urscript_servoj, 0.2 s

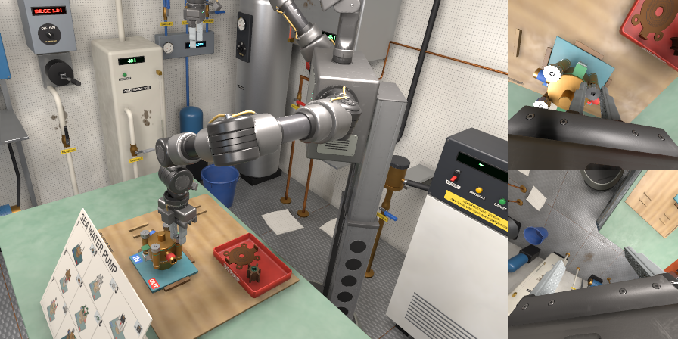R joints 142 7 -142 64 -84 62 125, 572 -242 543, 0 0 -100, 0 100 0, 110. L joints 103 51 -127 102 -62 2 -164, 487 411 134, 0 0 -100, -84 54 0, 25. Torso joints 885. Base. Camera 235 1295 909, 4 -86 -51, -99 -9 7
servoj([2.4705, 0.1274, -2.4729, 1.1212, -1.4719, 1.0863, 2.1810]) # right
rq_move(0) # right
servoj([1.7930, 0.8962, -2.2232, 1.7814, -1.0761, 0.0417, -2.8666]) # left
rq_move(198) # left
set_torso([0.885])
set_base([0.000, 0.000, 0.0000])

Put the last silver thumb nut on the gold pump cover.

servoj([2.4699, 0.1245, -2.4750, 1.1184, -1.4721, 1.0887, 2.1797]) # right
servoj([1.7832, 0.9003, -2.2100, 1.7763, -1.0832, 0.0386, -2.7620]) # left
rq_move(255) # left
